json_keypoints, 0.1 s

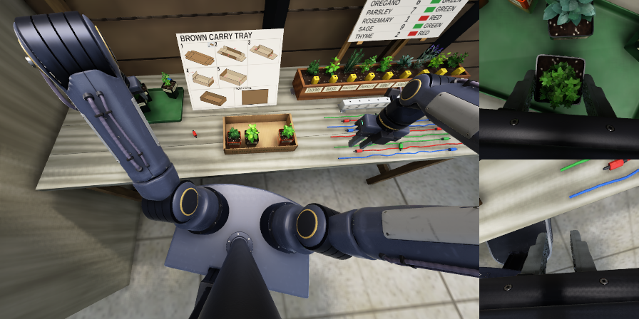R 359 -335 163, 0 0 -100, 0 -100 0, 26. L 463 553 93, 30 17 -94, 51 -86 0, 54. Base. Camera 30 11 642, 38 7 -92, 18 -98 0
{"right": {"points": [359.7, -335.1, 282.8, 359.2, -312.1, 162.7, 359.1, -358.5, 162.8]}, "left": {"points": [427.4, 532.0, 205.7, 481.9, 521.1, 93.1, 444.1, 584.9, 93.0]}, "base": [0.0, 0.0, 0.000]}

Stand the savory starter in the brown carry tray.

{"right": {"points": [359.5, -335.5, 282.7, 359.2, -312.3, 162.7, 359.0, -358.7, 162.8]}, "left": {"points": [427.6, 531.9, 257.0, 479.5, 525.0, 144.2, 446.5, 580.7, 144.2]}, "base": [0.0, -0.2, 0.000]}
